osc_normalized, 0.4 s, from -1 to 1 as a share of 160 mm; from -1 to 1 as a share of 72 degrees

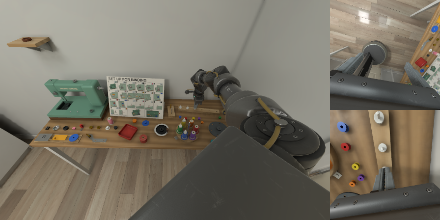R 494 -670 49, 0 0 -100, 77 -64 0, 4. L 380 280 481, 0 0 -100, 78 -62 0, 110. Base. Camera 112 -50 747, 53 -43 -73, -63 -78 0

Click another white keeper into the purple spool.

[-0.099, 0.121, 0.220, -0.001, 0.000, -0.023, 1.00, 0.000, 0.000, 0.000, 0.000, 0.000, 0.000, -1.00, 0.000, 0.000, 0.000]
